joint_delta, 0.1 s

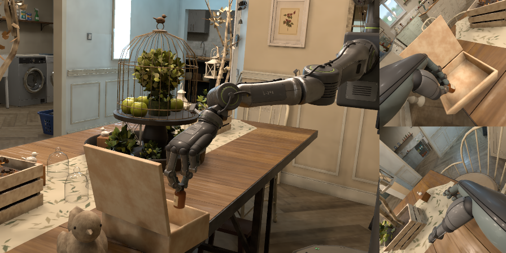R joints -4 68 100 67 -30 87, 618 -577 196, 58 69 -43, 65 -72 -26, 114, tips 18 -13 147, 25 124 148, 5 125 149, -15 125 145, -33 123 122. L joints 6 78 39 61 -49 29, 379 1053 146, 1 3 -100, -35 -94 -3, 4, tips 17 -43 148, 27 -58 147, 8 -72 149, -12 -51 66, -26 -50 60. Torso joints 722. Camera -90 1992 499, 43 -88 -19, -89 -44 6

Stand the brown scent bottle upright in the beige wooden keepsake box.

L522463458477531477496t503488497i499503499m499512495r500499500l501501501
